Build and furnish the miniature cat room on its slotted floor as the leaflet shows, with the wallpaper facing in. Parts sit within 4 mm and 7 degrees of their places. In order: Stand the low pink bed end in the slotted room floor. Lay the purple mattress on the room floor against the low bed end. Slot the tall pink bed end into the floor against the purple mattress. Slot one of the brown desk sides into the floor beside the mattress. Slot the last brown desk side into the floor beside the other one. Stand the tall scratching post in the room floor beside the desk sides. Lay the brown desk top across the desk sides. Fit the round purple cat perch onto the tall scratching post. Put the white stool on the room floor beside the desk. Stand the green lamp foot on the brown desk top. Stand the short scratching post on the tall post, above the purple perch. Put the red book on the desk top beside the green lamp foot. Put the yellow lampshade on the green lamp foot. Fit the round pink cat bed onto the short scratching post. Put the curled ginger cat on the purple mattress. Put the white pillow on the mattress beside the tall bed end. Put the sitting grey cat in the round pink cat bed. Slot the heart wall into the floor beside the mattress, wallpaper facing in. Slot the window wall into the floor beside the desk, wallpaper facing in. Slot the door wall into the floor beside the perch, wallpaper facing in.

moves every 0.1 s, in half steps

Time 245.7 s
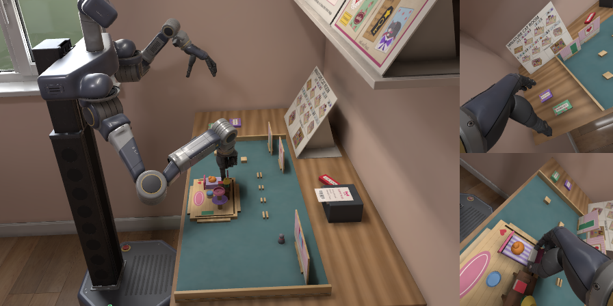C530 R484709575500599484500516599017t515524625i515569626m507544566r490542559l478540553e431676511 L461653700500600499400500498096t515512623i521394624m504394625r487393622l472396602e383651732

Rt500498500i500502500
Rt499497500i500503500
Rt499497500i500504500
Rm500500501r500500501l500500501
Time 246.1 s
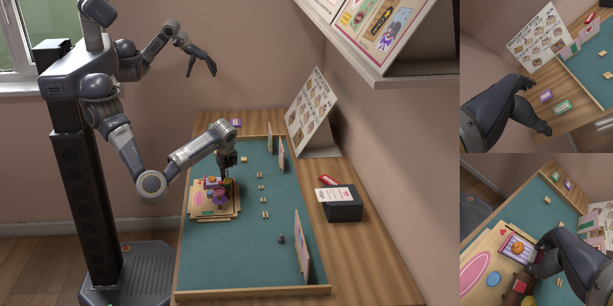C530 R484709575500599484500516599022t515521625i515572626m507544566r490542559l478540553e431676511 L461653700500600499400500498096t515512623i521394624m504394625r487393622l472396602e383651732

Ri500501500m500500504r500498503l501499502
Rm500500506l501498503
R497492500m499500506r500498503l501498503
R499480501r500500502
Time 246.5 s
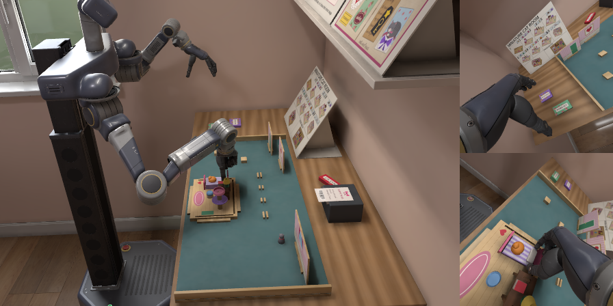C530 R484708575500599484500516599023t515520625i515574626m507543572r490540562l479538556e431676510 L461653700500600499400500498096t515512623i521394624m504394625r487393622l472396602e383651732

R500470503m500500502r500500502l500500502
R499466501r500500502
R497472500m500500501r500500502
R497486500r500500502l500500501
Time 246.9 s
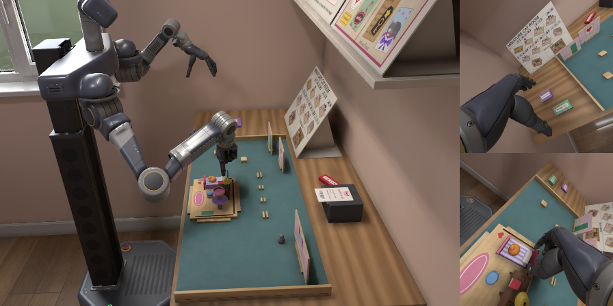C530 R484702575501599484500516599023t515520625i515574626m506543574r490540564l479538558e434674510 L461653700500600499400500498096t515512623i521394624m504394625r487393622l472396602e383651732

hold
Rl500501501
hold
R499492499t500503499i500496499r500501500e506490494
R500478497t500507499i500493499m500500498r500501498l501500498
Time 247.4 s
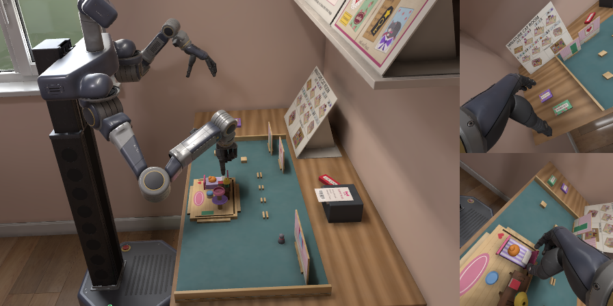C530 R484701576500599484500516599023t515521624i515573625m506543574r490540566l478539559e434673510 L461653700500600500400500498096t515512623i521394624m504394625r487393622l472396602e383651732

R503462489501508499500t500502500i500498500m500501500r500501500l501500500
R510450476503520497500t500504500i500496500m500500498r500500499l500500499
R519456459502532496500t500499500i500499500m500500501r500500501l500500501
R525478448503544494500t500499500i500501500m500500501r500500501l500500501
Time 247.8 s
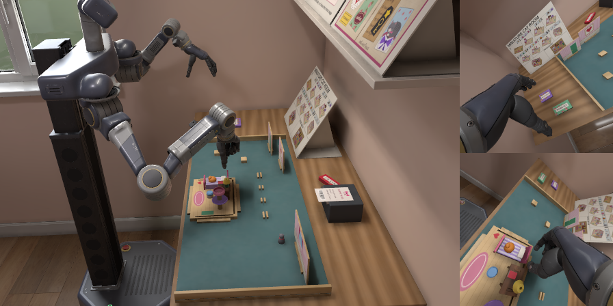C530 R487692571500599485514515598016t515525624i515568625m506543572r490540565l479539558e434670507 L461653700500600499400500498096t515512623i521394624m504394625r487393622l472396602e383651732

R530498441504552493500i500502500m500500502
R533508439503552492500
R533512439503552492500e461514485
R533512439503554494500
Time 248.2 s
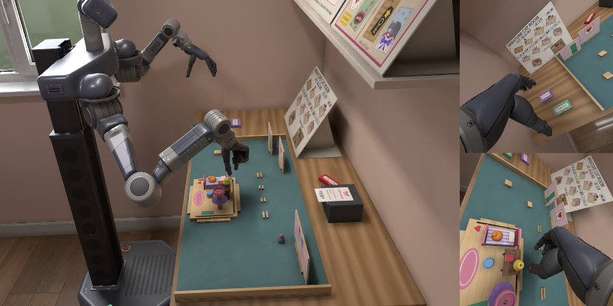C530 R494693558500599488551510585019t515524624i515571625m506543574r490541566l479539559e425674503 L461653700500600499400500498096t515512623i521394624m504394625r487393622l472396602e383651732

R533512439503554494500
R533514439502552493500
R533514439502552493500
R531512440503554494500
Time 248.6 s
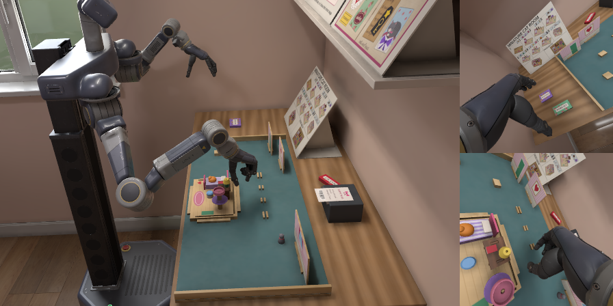C530 R502696545500600490581506559019t515524624i515571625m506543574r490541566l479539559e419677503 L461653700500600500400500498096t515512623i521394624m504394625r487393622l472396602e383651732

R531512440503554494500
R533512439503552494500e491508503
R533512439503552494500e497504503
R531512440502554496500e503504506
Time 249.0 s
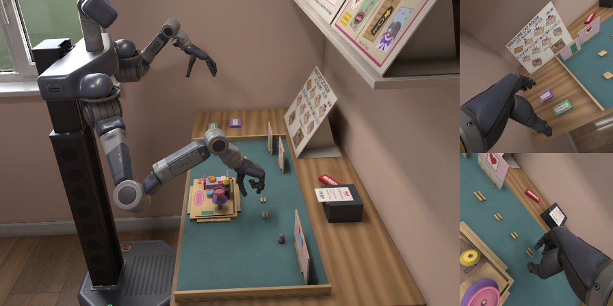C530 R509699531500600493598502522019t515524624i515571625m506543574r490541566l479539559e417679504 L461653700500600500400500498096t515512623i521394624m504394625r487393622l472396602e383651732

R531512440502554496500e508504509
R531514440503552497500e514502509
R533514439503552497500e518498507
R534512440502554496500e524494508
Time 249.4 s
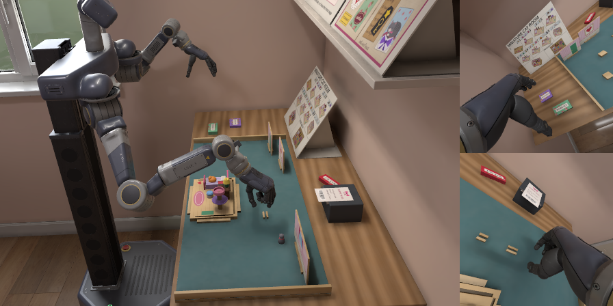C530 R516702518499600496598500482019t515524624i515571625m506543574r490541566l479539559e420680506 L461653700500600500400500498096t515512623i521394624m504394625r487393622l472396602e383651732

R533510439502554496500
R531510440503554497500
R531512443503552497500
R531512443501550499500
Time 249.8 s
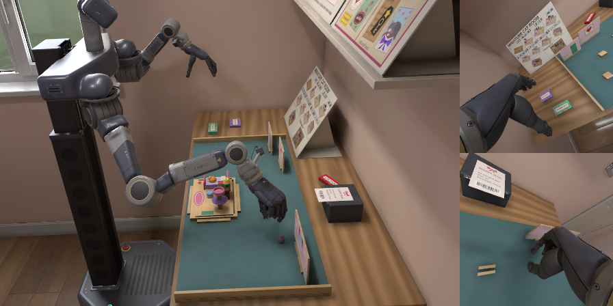C530 R524705505500600499583499444019t515524624i515571625m506543574r490541566l479539559e427677508 L461653700500600500400500498096t515512623i521394624m504394625r487393622l472396602e383651732

R527510450501544499500
R518506464501534499500
R510504476500522500500
R505502487500512500500
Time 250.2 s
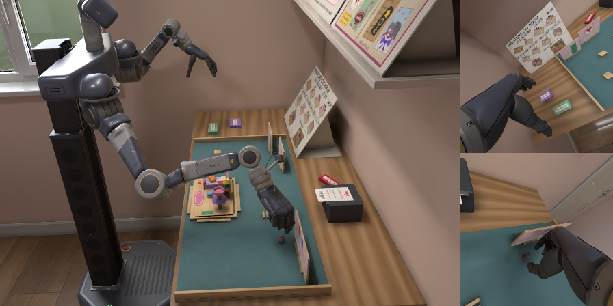C530 R528707497500600500566500425019t515524624i515571625m506543574r490541566l479539559e434674510 L461653700500600500400500498096t515512623i521394624m504394625r487393622l472396602e383651732

R502500493
hold
R499498501
hold
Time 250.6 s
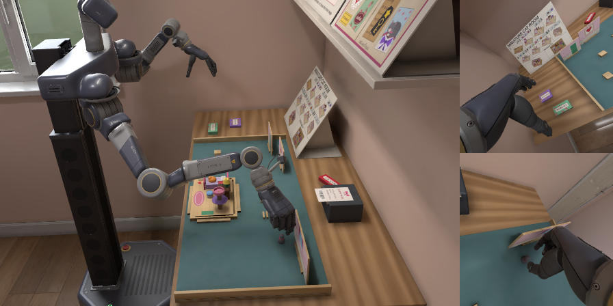C530 R529707496500600500564500423019t515524624i515571625m506543574r490541566l479539559e434673510 L461653700500600500400500498096t515512623i521394624m504394625r487393622l472396602e383651732

hold
hold
R497504500500506500500
R497512500500510500500
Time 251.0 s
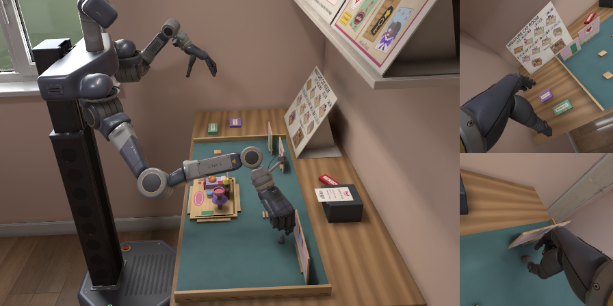C530 R529708496500600500562500422019t515524624i515571625m506543574r490541566l479539559e435673511 L461653700500600500400500498096t515512623i521394624m504394625r487393622l472396602e383651732

R497526503500510500500e504502504
R497536500500508500500
R497534500
R497524500
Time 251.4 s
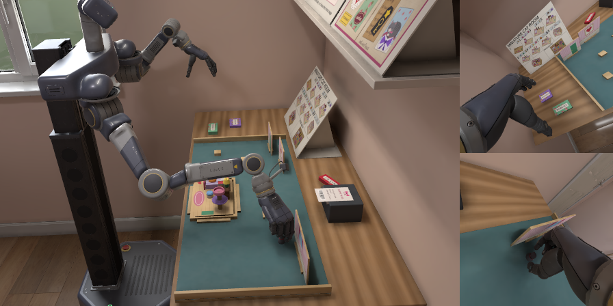C530 R529715497500600500558500419019t515524624i515571625m506543574r490541566l479539559e435675512 L461653700500600500400500498096t515512623i521394624m504394625r487393622l472396602e383651732

R497512500
R497504500
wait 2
Rt500504500i500496500
hold
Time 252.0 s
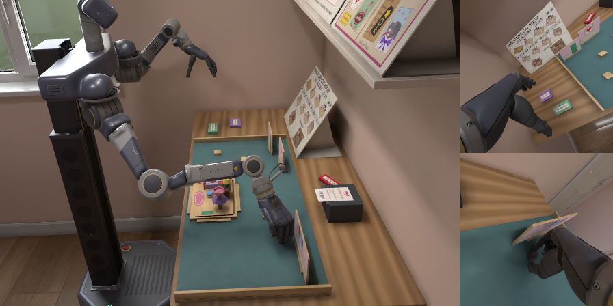C530 R529716496500600500558500419016t515525624i515569625m506543574r490541566l479539559e434675512 L461653700500600500400500498096t515512623i521394624m504394625r487393622l472396602e383651732

Rt500504500i500496500
Rt500504500i500496500
Ri500496500
Rt500503500i500496500
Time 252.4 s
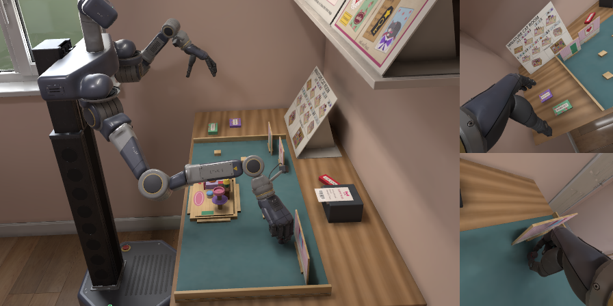C530 R529716496500600500558500419009t515530624i516564625m506543574r490541566l479539559e434675512 L461653700500600500400500498096t515512623i521394624m504394625r487393622l472396602e383651732

Rt500503500i500496500
Rt500503500i500495500
Rt500503500i500495500
Rt499503500i500495500
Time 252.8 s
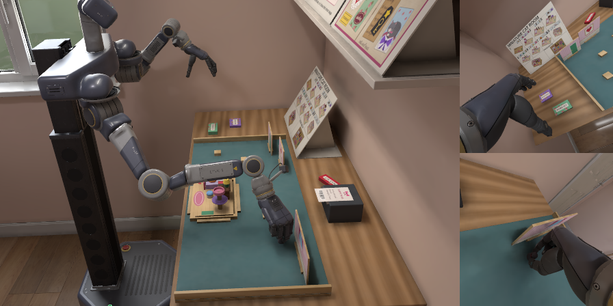C530 R529716496500600500558500419005t515532624i516560626m506543574r490541566l479539559e434675512 L461653700500600500400500498096t515512623i521394624m504394625r487393622l472396602e383651732

Rt500501500i500498500
Rt500505498i501495498m500500498r500500498l500500499
R499496499t501505498m500500497r500500497l500500497
R499488499t501507498i501493498m500500497
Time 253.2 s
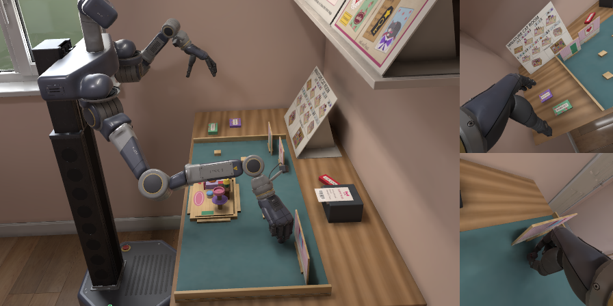C530 R529716496500600500558500419004t515533624i516559625m506543572r490541564l479539558e434675512 L461653700500600500400500498096t515512623i521394624m504394625r487393622l472396602e383651732

R497480500m500500497r500500497
R497472500m500500497r500500497l501501498
R499470499m500500497l501501498
R500474500
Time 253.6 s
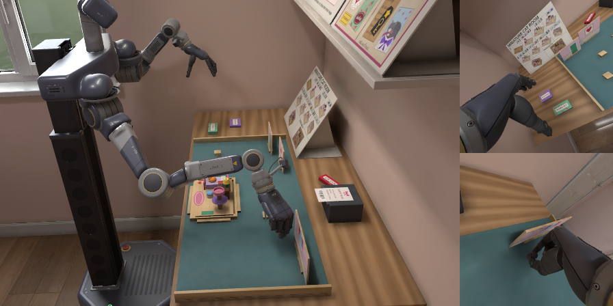C530 R529710496500600500558500419003t515533624i516559626m506544569r491541561l479540555e435674511 L461653700500600500400500498096t515512623i521394624m504394625r487393622l472396602e383651732

R500482500m500500497r499501498l500501498
hold
hold
hold
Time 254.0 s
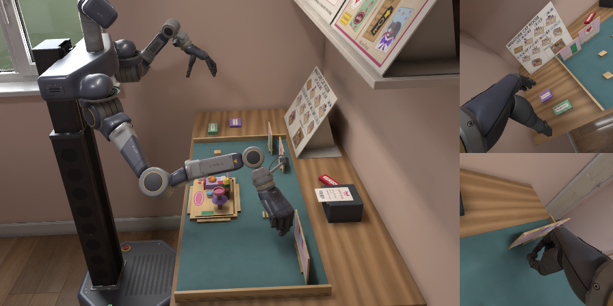C530 R529709496500600500558500419003t515533624i516559626m506544566r490541559l479541553e436673511 L461653700500600500400500498096t515512623i521394624m504394625r487393622l472396602e383651732

R491496505500492500500
R481492512500482500500
R471486522501468499500
R463482530503456500500e452520479
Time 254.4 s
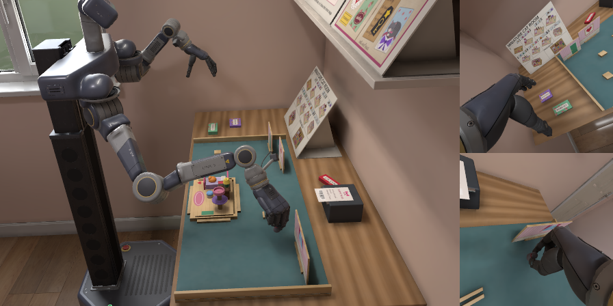C530 R525707500500600500572500431003t515533624i516559626m506544566r490541559l479541553e431676509 L461653700500600500400500498096t515512623i521394624m504394625r487393622l472396602e383651732

R457480536503450500500e447518479
R454478539501446499500e448518483
R452478540501444499500e449518488
R452480540503444500500e455514488
